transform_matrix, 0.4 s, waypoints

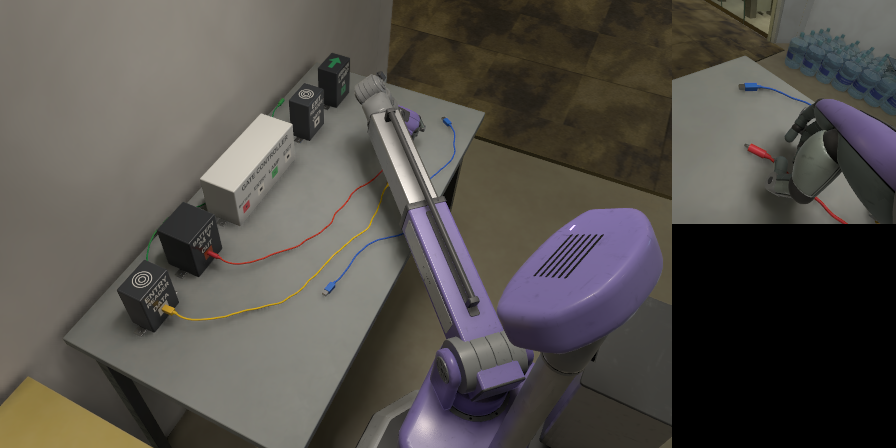R 502 -601 38, 18 -30 -94, -95 -30 -8, 8, tips 18 28 104, 18 67 105, 6 36 86, -8 31 79, -18 33 71. Base. Camera 39 642 1156, 32 -57 -76, -87 -49 0
matrix: 0.258 -0.950 0.176 0.502 -0.904 -0.301 -0.303 -0.601 0.341 -0.081 -0.937 0.038; gripper: 0.008; thumb: 0.018 0.028 0.104; index: 0.018 0.067 0.105; middle: 0.006 0.036 0.086; ring: -0.008 0.031 0.079; little: -0.018 0.033 0.071
base: 0.000 0.000 0.000

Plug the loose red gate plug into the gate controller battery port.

matrix: 0.228 -0.958 0.173 0.511 -0.913 -0.272 -0.304 -0.626 0.339 -0.089 -0.937 0.007; middle: 0.006 0.036 0.087; ring: -0.008 0.031 0.078
